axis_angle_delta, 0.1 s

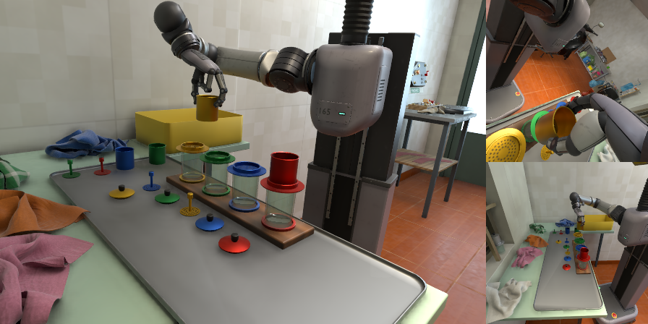R 337 -225 229, 1 1 -100, -18 98 0, 45, tips 12 9 105, 20 67 105, 5 66 105, -8 36 47. Base. Camera 910 288 327, -78 -55 -30, -59 81 6

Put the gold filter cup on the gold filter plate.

position: -0.6 -4.5 -3.6; rotation: -0.33 0.19 -0.93 1.1; gripper: 3.0; thumb: 0.1 1.7 -0.2; index: -0.1 -0.8 -0.1; middle: 0.0 -0.9 -0.2; ring: 0.0 0.0 0.0
base: 0.0 0.0 0.0
